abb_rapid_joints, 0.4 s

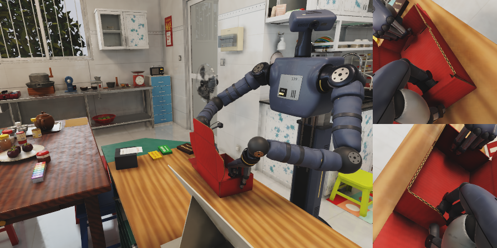R joints 43 40 -62 93 82 -59 -44, 478 -111 765, -5 0 -100, 15 99 0, 0, tips 18 37 106, 20 51 108, 6 46 63, -10 43 56, -22 42 51. L joints 30 26 -33 92 65 -83 -66, 498 117 779, 12 4 -99, 12 99 6, 6, tips 14 -35 124, 23 -56 124, 6 -56 124, -10 -44 55, -22 -42 51. Torso joints 679. Base. Camera 1054 769 1299, -42 -86 -29, -89 45 -3
T_ROB_R: MoveAbsJ [42.9,40.1,-62.0,92.8,82.2,-58.8,-43.6], vmax, fine, tool0;
T_ROB_R: g_MoveTo 0.0;
T_ROB_R: Set_thumb [18.1,37.2,106.3];
T_ROB_R: Set_index [19.6,50.9,108.1];
T_ROB_R: Set_middle [6.3,45.5,62.5];
T_ROB_R: Set_ring [-10.0,43.4,55.6];
T_ROB_R: Set_little [-21.9,42.0,50.6];
T_ROB_L: MoveAbsJ [29.7,25.7,-33.3,91.5,65.1,-83.4,-66.0], vmax, fine, tool0;
T_ROB_L: g_MoveTo 6.4;
T_ROB_L: Set_thumb [14.5,-34.5,123.7];
T_ROB_L: Set_index [23.3,-56.1,124.0];
T_ROB_L: Set_middle [6.3,-55.8,123.7];
T_ROB_L: Set_ring [-9.7,-43.7,54.9];
T_ROB_L: Set_little [-21.7,-41.6,50.6];
Set_torso [678.9];
Set_base [0.0,0.0,0.0];

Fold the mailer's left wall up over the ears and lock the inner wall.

T_ROB_R: MoveAbsJ [43.0,40.3,-62.1,93.0,82.0,-59.0,-44.0], vmax, fine, tool0;
T_ROB_R: Set_thumb [18.3,35.4,106.3];
T_ROB_R: Set_index [19.3,53.2,108.2];
T_ROB_R: Set_middle [6.6,45.1,62.8];
T_ROB_R: Set_ring [-10.4,42.8,55.7];
T_ROB_R: Set_little [-21.6,42.0,50.5];
T_ROB_L: MoveAbsJ [29.7,25.4,-33.5,90.5,65.5,-83.8,-65.9], vmax, fine, tool0;
T_ROB_L: g_MoveTo 9.2;
T_ROB_L: Set_thumb [14.4,-34.4,123.8];
T_ROB_L: Set_index [23.3,-58.3,124.2];
T_ROB_L: Set_middle [6.3,-57.9,123.9];
T_ROB_L: Set_ring [-9.9,-43.7,55.2];
T_ROB_L: Set_little [-21.2,-41.6,50.6];
